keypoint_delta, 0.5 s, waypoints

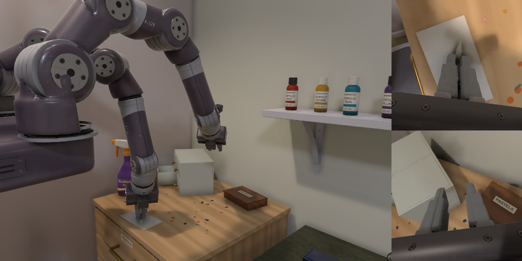R 74 222 981, 17 59 79, 98 1 -22, 28. L -176 414 836, -15 89 42, 96 2 30, 7. Camera 436, 0 16 99, 100 -1 0

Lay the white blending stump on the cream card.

R500500501499500499499500499 L500496501514500504485499495
